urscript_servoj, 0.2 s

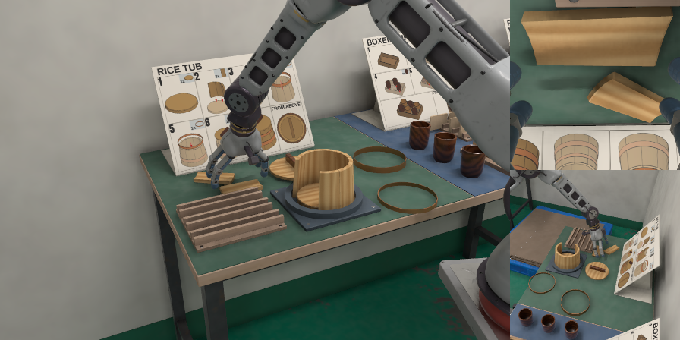R joints 47 44 93 -22 23 -48, 751 -532 37, 14 -36 -92, 93 36 0, 114, tips 18 -65 147, 18 65 147, -18 64 147, -18 -64 147. Torso joints 360. Camera 723 543 562, -1 -90 -44, -100 4 -5
servoj([0.8129, 0.7668, 1.6303, -0.3896, 0.4038, -0.8462])
rq_move(24)
set_thumb([0.018, -0.065, 0.147])
set_index([0.018, 0.065, 0.147])
set_middle([-0.018, 0.064, 0.147])
set_ring([-0.018, -0.064, 0.147])
set_torso([0.360])

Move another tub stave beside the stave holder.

servoj([0.8110, 0.7866, 1.6341, -0.4139, 0.3824, -0.8193])
